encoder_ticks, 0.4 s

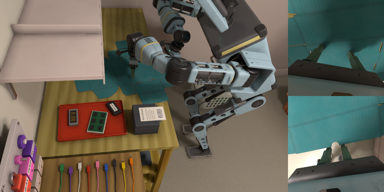R joints 132 25 -103 138 -113 82 -79, 382 -61 -11, 34 8 -94, 25 -97 1, 30. L joints 132 9 -100 74 -81 83 -122, 578 15 15, 1 0 -100, -10 -100 0, 80. Torso joints 279. Base. Camera 690 1017 936, -13 -66 -74, -99 9 9
3554,2337,872,3614,757,2979,1149,30,3553,2153,911,2891,1127,2997,661,80,279,0,0,2048

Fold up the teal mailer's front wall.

3612,2341,902,3611,804,2980,1134,30,3551,2154,909,2892,1125,2992,662,80,272,0,0,2048
